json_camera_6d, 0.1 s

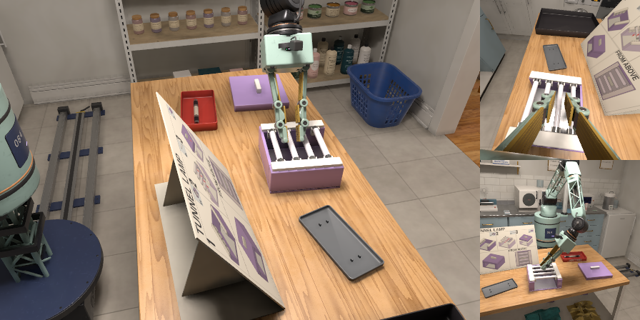R 132 -69 1009, 8 100 3, -99 8 -8, 27. Camera 697, -1 -77 -64
{"arm": {"position": [0.132, -0.069, 1.009], "rotation": [0.082, 0.020, -0.996, -0.994, 0.079, -0.080], "gripper": 0.027}}

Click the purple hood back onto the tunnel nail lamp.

{"arm": {"position": [0.128, -0.097, 1.018], "rotation": [0.087, 0.030, -0.996, -0.994, 0.073, -0.085], "gripper": 0.027}}
